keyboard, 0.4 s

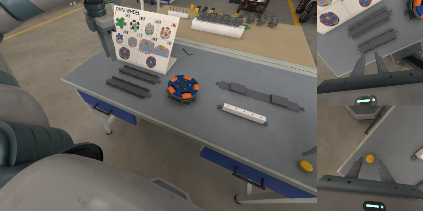R 537 477 111, 0 100 0, -14 0 99, 55. L -219 341 546, 0 100 0, 71 0 -70, 35. Base. Camera 525, 0 80 60, 100 0 0

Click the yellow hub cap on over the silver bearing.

R> a1 f18 s1
